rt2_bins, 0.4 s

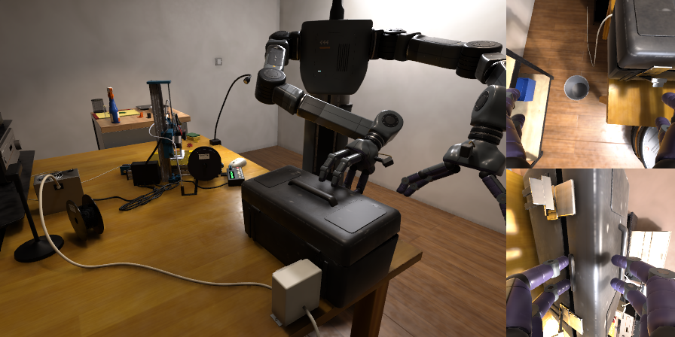R 717 8 172, 61 -55 -57, 42 -39 82, 70, tips 22 -45 175, 22 44 175, -22 44 174, -22 -45 175. L 823 265 180, 31 -29 -91, -67 -74 0, 151, tips 22 114 155, 22 -116 159, -22 -116 159, -22 116 159. Camera 1503 -56 537, -91 -20 -37, -21 98 -1

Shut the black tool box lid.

0 117 138 114 128 128 128 141 128 129 128 128 128 128 128 128 128 128 128 128 128 128 128 128 128 128 0 128 128 128 128 128 128 128 128 128 128 128 128
